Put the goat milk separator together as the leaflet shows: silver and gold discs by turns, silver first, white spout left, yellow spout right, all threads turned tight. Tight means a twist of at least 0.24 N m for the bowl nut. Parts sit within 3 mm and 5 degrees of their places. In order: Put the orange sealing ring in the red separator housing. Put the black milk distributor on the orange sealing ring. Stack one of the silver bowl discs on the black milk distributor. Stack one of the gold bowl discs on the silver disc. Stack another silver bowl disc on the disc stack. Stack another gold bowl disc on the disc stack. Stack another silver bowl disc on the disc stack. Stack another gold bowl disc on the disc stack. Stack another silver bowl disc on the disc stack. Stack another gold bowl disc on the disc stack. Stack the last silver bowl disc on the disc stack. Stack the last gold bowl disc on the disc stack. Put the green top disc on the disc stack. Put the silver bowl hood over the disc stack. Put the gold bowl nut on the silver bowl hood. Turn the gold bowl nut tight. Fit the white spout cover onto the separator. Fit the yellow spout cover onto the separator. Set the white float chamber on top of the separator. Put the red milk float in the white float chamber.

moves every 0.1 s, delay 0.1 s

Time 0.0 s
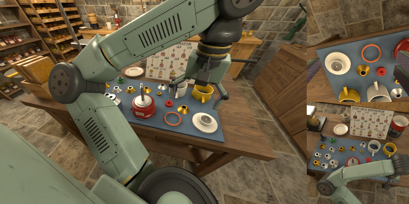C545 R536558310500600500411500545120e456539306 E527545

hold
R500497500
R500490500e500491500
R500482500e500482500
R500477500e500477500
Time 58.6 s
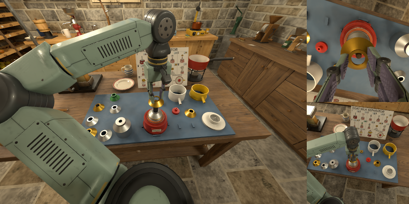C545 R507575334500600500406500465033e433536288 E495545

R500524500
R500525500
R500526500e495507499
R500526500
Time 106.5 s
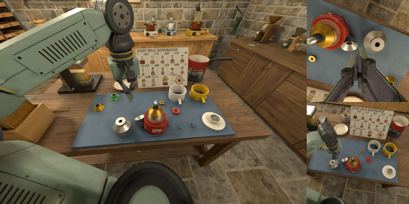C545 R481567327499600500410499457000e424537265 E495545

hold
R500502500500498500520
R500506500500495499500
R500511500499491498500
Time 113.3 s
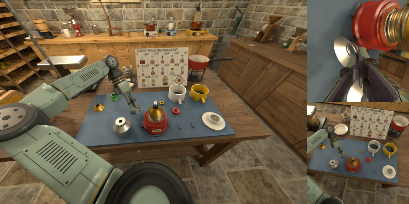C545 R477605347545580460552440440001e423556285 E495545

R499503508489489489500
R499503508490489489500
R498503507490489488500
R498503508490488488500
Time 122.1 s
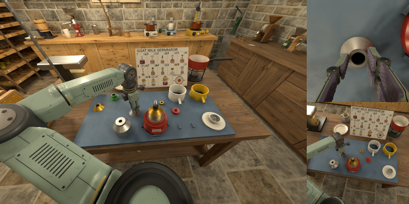C545 R474619356500600500561500421033e422553282 E495545

R505472497500506500500
R509462494500512500500
R513455492500517500500
R514455490500519500500
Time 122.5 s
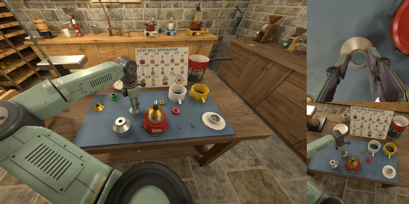C545 R476609355500600501553500415033e423549281 E495545

R515455490499520500500
R515455490499520500500
R515455491499519500500
R515455490500519500500
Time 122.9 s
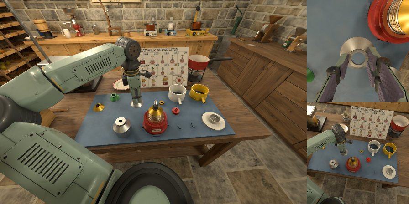C545 R482590351500600501528500404033e426542281 E495545

R515456490500520500500
R515458490499520500500
R517463489499520500500
R520471488500520500500
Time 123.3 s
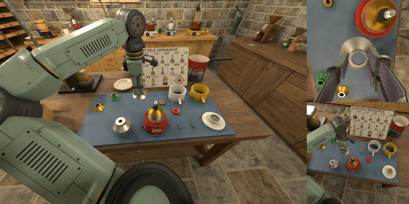C545 R488571347500600501500501400033e429537283 E495545

R523482485500520500500
R526493483500519500500
R529504481499519500500
R528512482499517500500
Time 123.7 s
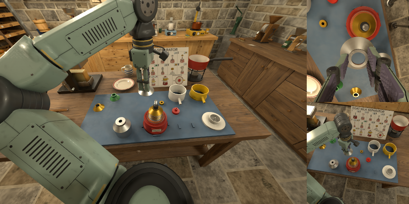C545 R497563340500600501472501404033e432535286 E495545

R522513486500513500500
R515510490500508500500
R507504495
R502501499499501499500
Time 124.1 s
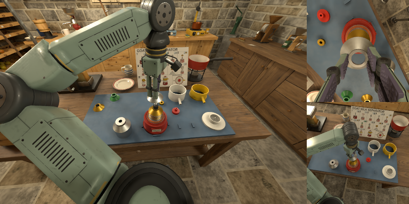C545 R506567334500600501454500411033e434537290 E495545

R500500500
hold
R500501500
R500503501499500501500
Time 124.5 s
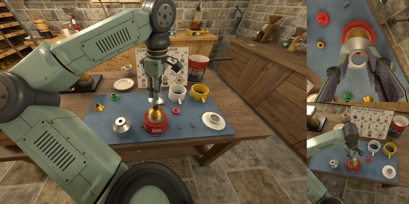C545 R507568334500600500453500411033e434537291 E495545

R500507501497500502500
R501514501
R501522501499500501500
R500526500e496507500
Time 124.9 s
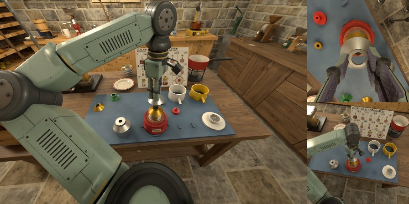C545 R507571334499600497454497412033e434538292 E495545

R499526500
R500525500500500500500
R500524500
R500520500
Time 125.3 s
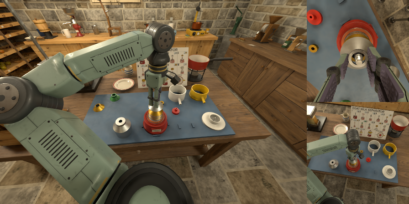C545 R507582335498600497454496412033e432542292 E495545

R500513500
R500507500
R500503500500500500517
hold
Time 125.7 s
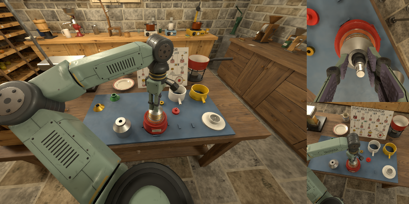C545 R507588334498600497453496412033e431544293 E495545

hold
hold
hold
hold
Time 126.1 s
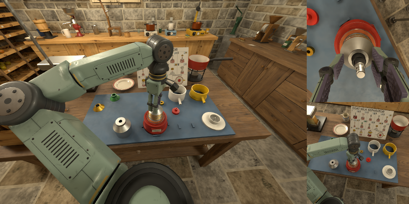C545 R507588334498600497453496412050e431545293 E495545

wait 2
R500493500
R497486501500501500506
R485485505500503500500
R471491510500506500500
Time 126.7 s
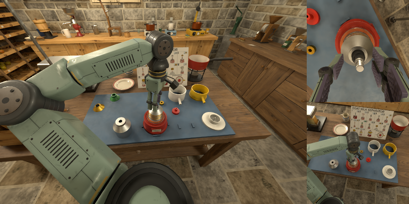C545 R506584335498600497453496412054e431544293 E495545

R458501514500509500500e484515483
R451509516500511500500e483508474
R449514517500511500500e484506472
R448514517501511500500e487501471
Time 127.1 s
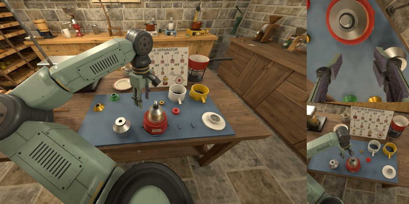C545 R489585341498600497442497419056e426548286 E495545

R448515517501512500500e488506476
R449514517501512500500e490509482
R448514518501512500500e493504483
R447514518501511500500e495503486
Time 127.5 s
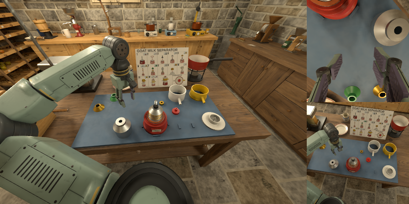C545 R468591348499600498429498430056e421551276 E495545

R447514517501511501500e495508491
R449514517501512500500e494515496
R448515518501512500500
R449515517501511500500e498506499
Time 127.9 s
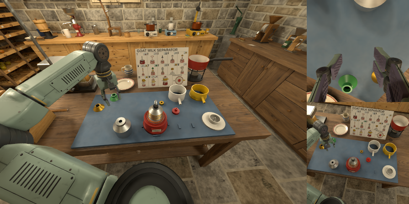C545 R446597355500600499418499443056e418554272 E495545

R449515517501511500500e501498501
R448513518501511501500e502499506
R452512517501511501500
R455512516501510500500
